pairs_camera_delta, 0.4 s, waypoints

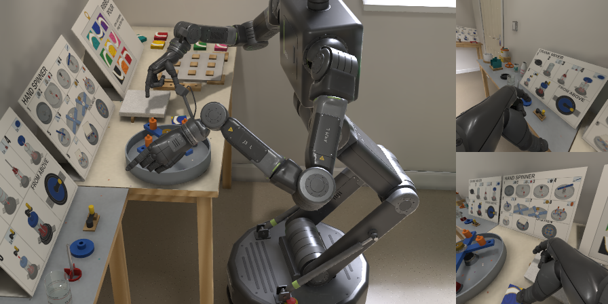R -213 -195 2138, 13 99 -10, -99 11 -11, 58, tips 15 -3 125, 15 97 126, 6 44 74, -10 40 66, -21 39 60. L -222 18 1687, -67 39 63, 49 -42 77, 59, tips 15 3 124, 15 -97 125, 6 -43 75, -10 -40 66, -21 -39 60. Base. Camera 1162, 0 -82 -57

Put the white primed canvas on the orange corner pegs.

R: position x=-54 y=-58 z=+119 rotation rx=+9.5 ry=+8.0 rz=+7.4 grip=+1 thumb thumb_x=+0 thumb_y=-1 thumb_z=+0 index index_x=+0 index_y=+0 index_z=+0 middle middle_x=+0 middle_y=-1 middle_z=+0 ring ring_x=+0 ring_y=+0 ring_z=-1 little little_x=+0 little_y=+0 little_z=+0 | L: position x=-68 y=-75 z=+117 rotation rx=-3.9 ry=+18.9 rz=+8.1 grip=+1 thumb thumb_x=+0 thumb_y=+0 thumb_z=+0 middle middle_x=+0 middle_y=+0 middle_z=+0 ring ring_x=+0 ring_y=+0 ring_z=+0 little little_x=+0 little_y=+0 little_z=+0 | base forward=+0 left=+0 turn_left=+0.0
